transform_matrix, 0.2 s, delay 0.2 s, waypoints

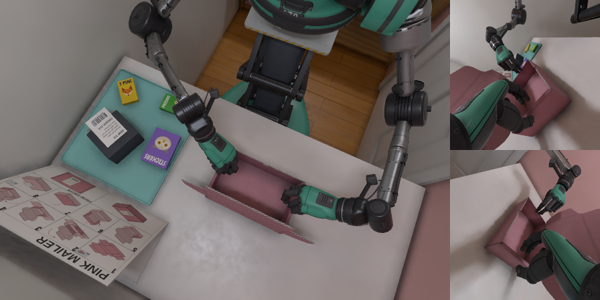R 513 -35 891, 31 -4 -95, 9 100 -1, 31, tips 15 24 124, 24 70 125, 6 70 125, -10 40 66, -22 39 60. L 533 204 888, 25 -29 -92, 16 95 -26, 32, tips 15 -23 124, 24 -70 126, 6 -70 125, -10 -40 66, -21 -39 59. Base. Camera 685 61 1696, -26 -12 -96, -39 92 -1
right matrix: -0.947 0.088 0.310 0.513 0.081 0.996 -0.037 -0.035 -0.312 -0.010 -0.950 0.891; gripper: 0.031; thumb: 0.015 0.024 0.124; index: 0.024 0.070 0.125; middle: 0.006 0.070 0.125; ring: -0.010 0.040 0.066; little: -0.022 0.039 0.060
left matrix: -0.953 0.163 0.254 0.533 0.085 0.952 -0.294 0.204 -0.290 -0.259 -0.921 0.888; gripper: 0.032; thumb: 0.015 -0.023 0.124; index: 0.024 -0.070 0.126; middle: 0.006 -0.070 0.125; ring: -0.010 -0.040 0.066; little: -0.021 -0.039 0.059
base: 0.000 0.000 0.000

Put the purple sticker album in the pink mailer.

right matrix: -0.946 0.088 0.311 0.513 0.081 0.996 -0.037 -0.034 -0.313 -0.010 -0.950 0.930; index: 0.023 0.070 0.125; little: -0.021 0.039 0.060
left matrix: -0.953 0.163 0.255 0.533 0.084 0.952 -0.295 0.204 -0.291 -0.259 -0.921 0.926; middle: 0.006 -0.069 0.125; ring: -0.010 -0.040 0.065
